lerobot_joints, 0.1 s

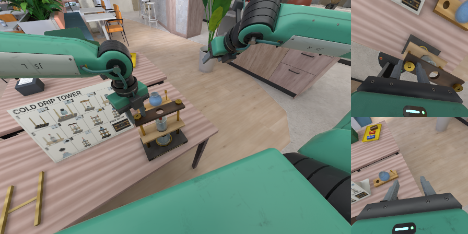R joints 143 69 -120 130 -104 73 65, 539 -331 1147, 71 -4 -71, -6 -100 0, 60. L joints 116 22 -102 115 -68 79 116, 440 14 1027, 0 0 -100, 45 -89 0, 37. Torso joints 575. Base. Camera 127 -27 1362, 61 -21 -77, -33 -94 0
{"right_j1.pos": 143.2, "right_j2.pos": 69.5, "right_j3.pos": -119.9, "right_j4.pos": 130.0, "right_j5.pos": -103.8, "right_j6.pos": 73.4, "right_j7.pos": 64.7, "right_grip.pos": 54, "left_j1.pos": 116.5, "left_j2.pos": 21.7, "left_j3.pos": -101.5, "left_j4.pos": 115.5, "left_j5.pos": -68.4, "left_j6.pos": 78.9, "left_j7.pos": 115.9, "left_grip.pos": 33, "t1.pos": 575.4, "forward.pos": 0.0, "left.pos": 0.0, "turn_left.pos": 0.0}

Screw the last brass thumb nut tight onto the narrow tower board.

{"right_j1.pos": 143.3, "right_j2.pos": 69.5, "right_j3.pos": -119.8, "right_j4.pos": 129.8, "right_j5.pos": -103.6, "right_j6.pos": 73.5, "right_j7.pos": 64.5, "right_grip.pos": 54, "left_j1.pos": 120.2, "left_j2.pos": 20.8, "left_j3.pos": -105.2, "left_j4.pos": 115.2, "left_j5.pos": -65.7, "left_j6.pos": 75.7, "left_j7.pos": 140.4, "left_grip.pos": 33, "t1.pos": 573.9, "forward.pos": 0.0, "left.pos": 0.1, "turn_left.pos": 0.0}
